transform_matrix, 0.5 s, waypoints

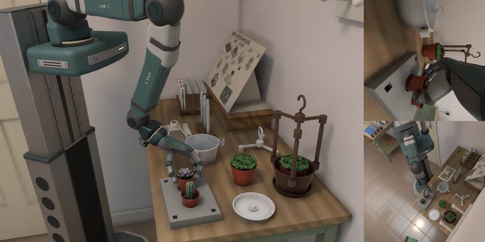R 441 -58 65, 40 -55 -74, 81 59 0, 45, tips 15 15 124, 21 75 125, 4 76 125. Base. Camera 777 -799 652, -37 82 -43, 92 39 -5
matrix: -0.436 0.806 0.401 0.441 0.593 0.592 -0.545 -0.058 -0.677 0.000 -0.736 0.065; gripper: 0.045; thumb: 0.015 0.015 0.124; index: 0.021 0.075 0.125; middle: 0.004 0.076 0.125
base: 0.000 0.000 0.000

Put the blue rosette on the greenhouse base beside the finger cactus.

matrix: -0.436 0.805 0.402 0.442 0.593 0.593 -0.545 -0.057 -0.677 0.001 -0.736 0.049; gripper: 0.031; thumb: 0.016 0.026 0.123; index: 0.020 0.069 0.124; middle: 0.004 0.071 0.124
